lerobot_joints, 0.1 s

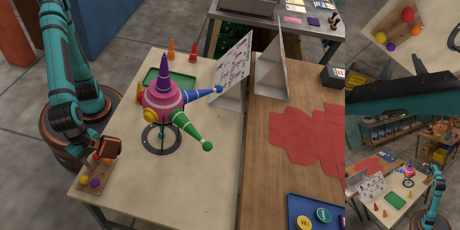R joints 92 2 109 14 55 -42, 78 -657 143, 18 -25 -95, 84 55 2, 49. Base. Camera 179 -1126 928, 25 59 -77, 94 -33 6
{"j1.pos": 92.3, "j2.pos": 2.5, "j3.pos": 108.5, "j4.pos": 13.5, "j5.pos": 55.4, "j6.pos": -41.9, "grip.pos": 45, "forward.pos": 0.0, "left.pos": 0.0, "turn_left.pos": 0.0}

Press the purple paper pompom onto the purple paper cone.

{"j1.pos": 95.1, "j2.pos": 4.6, "j3.pos": 111.2, "j4.pos": 15.6, "j5.pos": 48.9, "j6.pos": -44.6, "grip.pos": 45, "forward.pos": 0.1, "left.pos": 0.0, "turn_left.pos": 0.0}
